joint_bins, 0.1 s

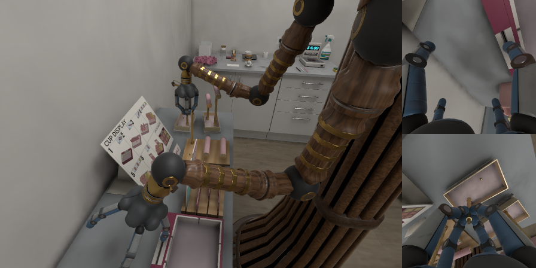R joints 66 21 -56 103 19 -114 165, 580 -429 117, 0 1 -100, -98 -20 0, 7, tips 0 -13 178, 14 0 178, 0 13 179, -13 0 178. L joints 78 -10 -60 120 -4 -87 -7, 604 338 118, 46 8 -88, -86 -22 -47, 195, tips 0 110 179, 110 0 179, 0 -110 179, -110 0 179. Torso joints 541. Base. Camera 352 667 719, 11 -82 -56, -99 -14 2

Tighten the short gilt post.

128 128 128 128 128 128 128 0 128 128 128 128 128 128 128 128 128 128 128 128 128 128 128 128 128 128 128 255 128 128 128 128 128 128 128 128 128 128 128 128 128 128 128 128
